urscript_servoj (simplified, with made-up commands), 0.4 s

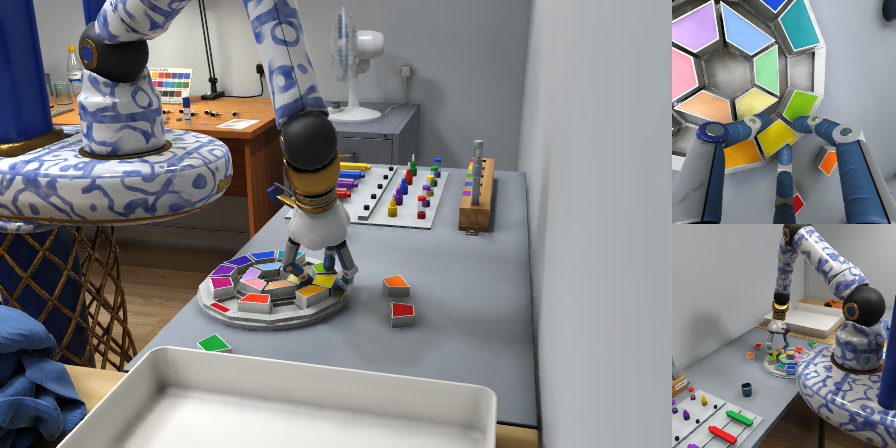R joints 20 51 -10 103 38 47 -90, 458 -124 818, -3 38 -92, 86 49 17, 34, tips 0 -27 147, 17 10 145, -23 15 147. Torso joints 574. Base. Camera 716 -1038 1253, -24 91 -35, 97 25 -1
servoj([0.3567, 0.8869, -0.1799, 1.7899, 0.6634, 0.8206, -1.5763])
rq_move(194)
set_thumb([0.000, -0.027, 0.147])
set_index([0.017, 0.010, 0.145])
set_middle([-0.023, 0.015, 0.147])
set_torso([0.574])
set_base([0.000, 0.000, 0.0000])

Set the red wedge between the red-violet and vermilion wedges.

servoj([0.3482, 0.8486, -0.1895, 1.7967, 0.6467, 0.8483, -1.5539])
rq_move(186)
set_thumb([0.000, -0.030, 0.147])
set_index([0.022, 0.013, 0.146])
set_middle([-0.025, 0.016, 0.147])
set_base([0.000, 0.000, -0.0001])
